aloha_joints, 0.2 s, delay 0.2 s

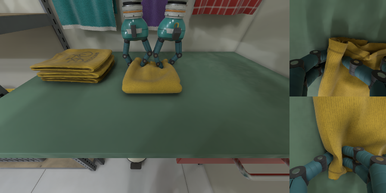R joints 89 31 -81 59 94 -77 -46, 571 -81 879, 0 5 -100, -3 100 5, 13, tips 0 -16 146, 12 15 146, -12 14 146. L joints 93 20 -86 46 -81 76 -47, 579 26 878, -1 -6 -100, 0 -100 6, 16, tips 0 16 144, 12 -17 146, -12 -17 147. Torso joints 484. Base. Head 0 42. Camera 191 0 1046, 74 0 -67, 0 -100 0
[1.628, 0.354, -1.494, 0.794, -1.408, 1.331, -0.825, 0.13, 0.000, 0.016, 0.144, 0.012, -0.017, 0.146, -0.012, -0.017, 0.147, 1.560, 0.539, -1.417, 1.025, 1.636, -1.351, -0.808, 0.10, 0.000, -0.016, 0.146, 0.012, 0.015, 0.146, -0.012, 0.014, 0.146, 0.484, 0.000, 0.000, 0.000, -0.001, 0.733]

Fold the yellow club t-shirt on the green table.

[1.630, 0.348, -1.497, 0.788, -1.410, 1.333, -0.825, 0.05, 0.000, 0.014, 0.146, 0.012, -0.011, 0.147, -0.012, -0.009, 0.146, 1.561, 0.537, -1.419, 1.026, 1.632, -1.351, -0.804, 0.00, 0.000, -0.010, 0.146, 0.012, 0.010, 0.147, -0.012, 0.008, 0.146, 0.483, 0.000, 0.000, 0.000, -0.002, 0.733]
